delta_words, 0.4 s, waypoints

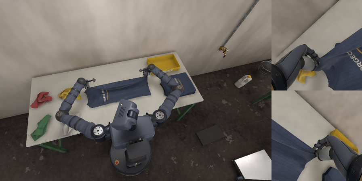R 162 1237 896, 6 98 -20, -28 21 94, 0, tips 18 48 121, 25 58 126, 4 56 125, -13 51 122, -28 54 109. L -419 1237 729, 6 98 -20, 27 -21 -94, 0, tips 15 -44 122, 19 -58 125, 4 -57 124, -13 -53 122, -28 -55 109. Base. Camera 2170, 4 87 50, 100 -5 0

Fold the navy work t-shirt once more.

R left 7 down 34 away 25 tipnear 1t502524486i495480491m500493496r500500500l500500500 L left 7 down 33 away 25 tipnear 1t504474486i500518493m501508496r500500500l500500500 B500500500
